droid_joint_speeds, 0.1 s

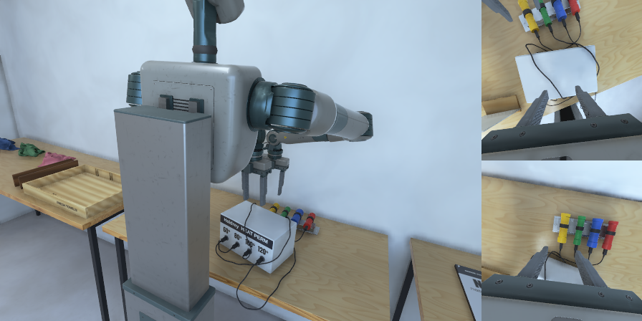R joints 78 22 -105 104 -107 74 -95, 529 -55 185, 0 0 -100, 2 -100 0, 70. L joints 78 2 -107 131 -113 82 -62, 296 -68 243, 0 -7 -100, -23 -97 7, 70. Torso joints 926. Base. Camera -581 -436 739, 84 42 -33, 46 -89 5

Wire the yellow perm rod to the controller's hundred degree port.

[-0.03, 0.15, -0.04, 0.08, -0.05, -0.05, -0.05, 0.46, 0.00, 0.00, 0.00, 0.00, 0.00, 0.00, 0.00, 0.46, 0.000, 0.000, 0.000, 0.00]
